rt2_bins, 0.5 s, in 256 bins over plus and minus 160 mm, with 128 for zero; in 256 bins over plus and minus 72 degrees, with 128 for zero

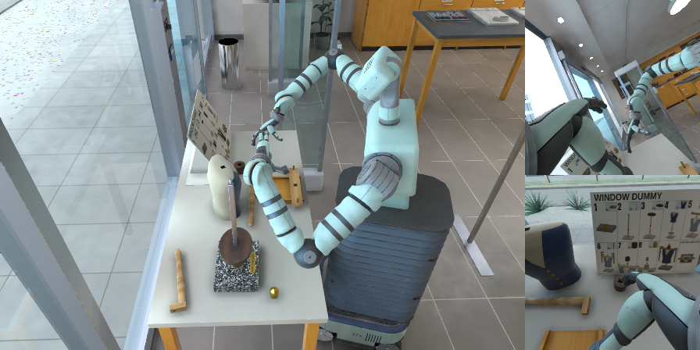R 519 -151 175, -23 63 -74, 92 -11 -38, 81, tips 13 -31 89, 17 110 90, 3 111 91. L 439 123 345, -9 -71 -69, -37 67 -64, 81, tips 12 27 93, 18 -105 94, 3 -106 95. Base. Camera 190 1175 1142, 20 -74 -64, -97 -25 -1

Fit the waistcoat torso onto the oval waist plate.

0 170 164 182 92 82 179 0 128 128 128 128 128 128 128 128 128 128 129 128 128 128 128 0 128 128 128 128 128 128 128 128 128 128 128 128
